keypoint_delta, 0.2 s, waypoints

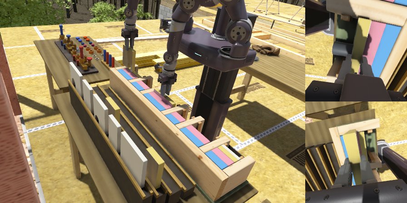R -100 516 1389, 0 100 1, 84 0 54, 23. L 136 646 1078, 0 100 -1, -84 0 -54, 23. Base. Camera 841, 5 55 83, 100 -10 0

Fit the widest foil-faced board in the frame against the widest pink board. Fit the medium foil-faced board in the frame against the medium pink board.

R501500499504500503495500498 L500500499520499513481499488 B500500500
